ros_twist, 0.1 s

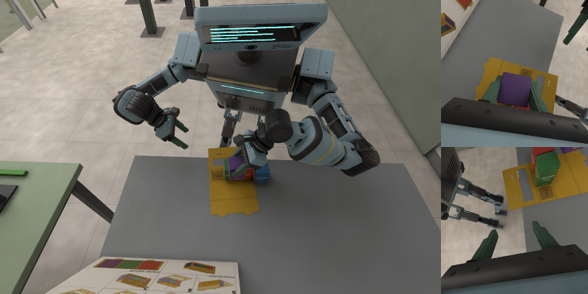R 392 -168 101, -21 52 -83, 93 37 0, 73. L 485 57 140, 23 -49 -84, -91 -42 0, 50. Base. Camera 861 142 747, -57 -20 -79, -31 95 -2

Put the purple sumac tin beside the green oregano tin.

right_twist: {linear: {x: 0.000, y: 0.000, z: 0.000}, angular: {x: 0.00, y: 0.00, z: 0.00}}
right_gripper: {position: 0.073}
left_twist: {linear: {x: -0.045, y: -0.193, z: 0.002}, angular: {x: -0.08, y: -0.04, z: -0.06}}
left_gripper: {position: 0.040}
cmd_vel: {linear: {x: 0.000, y: 0.000}, angular: {z: 0.00}}
